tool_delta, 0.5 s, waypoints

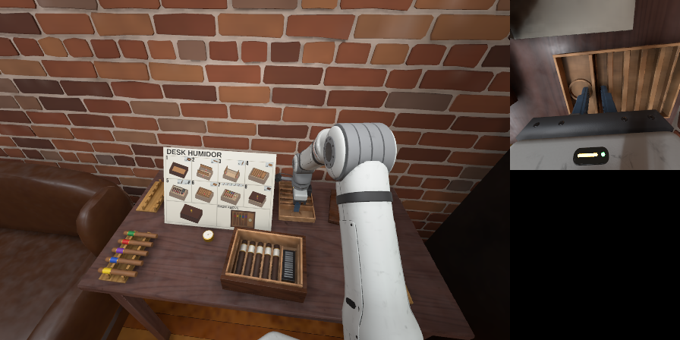R 171 680 590, 0 100 0, 9 0 100, 22. Base. Camera 707, 0 64 77, 100 0 0

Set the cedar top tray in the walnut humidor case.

R500500500500500500480 B500500500
